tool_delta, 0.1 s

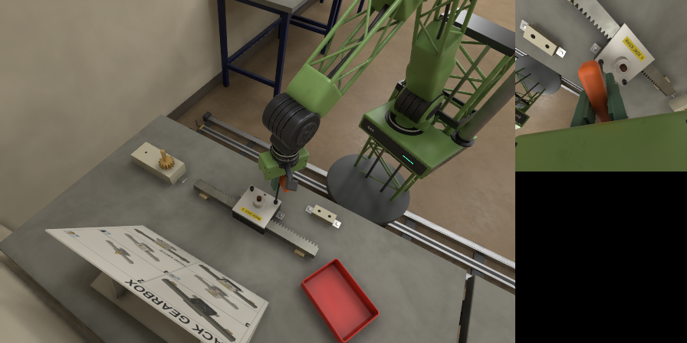R 83 625 408, 0 100 -1, -92 0 -39, 17. Base. Camera 763, 3 81 59, 100 -4 0

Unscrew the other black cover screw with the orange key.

R500500500500500540483 B500500500
